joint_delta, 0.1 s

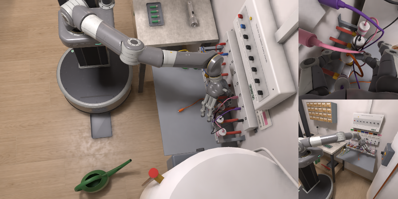R joints -37 76 65 57 91 -79 14, 580 705 157, 68 23 -70, 35 -94 4, 32, tips 0 -32 159, 30 95 177, 0 24 160, -30 94 177. Torso joints 736. Base. Camera 955 190 1597, -30 9 -95, 11 99 6

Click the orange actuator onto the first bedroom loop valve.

R460520507436520432550485t500520490i500501499m500469483r500500500
